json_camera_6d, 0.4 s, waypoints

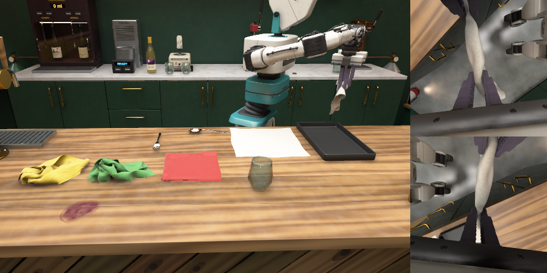R 658 -226 1453, -1 92 40, 85 22 -47, 8. L 728 -271 1554, -1 92 40, -85 -22 49, 19. Base. Camera 1463, 1 -91 -40
{"right": {"position": [0.658, -0.226, 1.453], "rotation": [0.520, -0.341, 0.783, 0.854, 0.215, -0.474], "gripper": 0.008}, "left": {"position": [0.728, -0.271, 1.554], "rotation": [-0.535, 0.332, -0.777, -0.845, -0.223, 0.486], "gripper": 0.019}, "base": [0.000, 0.000, 0.000]}

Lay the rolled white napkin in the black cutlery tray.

{"right": {"position": [0.657, -0.225, 1.452], "rotation": [0.529, -0.333, 0.780, 0.848, 0.218, -0.482], "gripper": 0.007}, "left": {"position": [0.730, -0.271, 1.555], "rotation": [-0.531, 0.336, -0.778, -0.847, -0.222, 0.483], "gripper": 0.015}, "base": [0.002, 0.000, -0.016]}
